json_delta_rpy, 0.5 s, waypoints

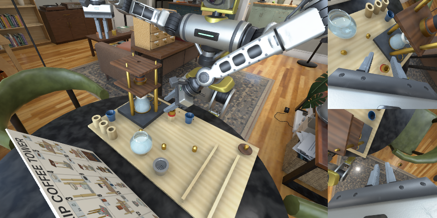R 386 -370 1104, 0 0 -100, 66 -75 0, 17. L 390 18 910, 18 -61 -77, -75 -59 29, 49. Base. Camera 792 312 1296, -61 -47 -64, -64 77 4

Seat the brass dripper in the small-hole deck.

{"right": {"position": {"x": -0.1, "y": 0.2, "z": 0.1}}, "left": {"position": {"x": -70.0, "y": -8.7, "z": -55.6}, "rotation": {"roll": 23.3, "pitch": -2.8, "yaw": -20.1}}, "base": {"forward": -0.2, "left": 0.0, "turn_left": 0.0}}
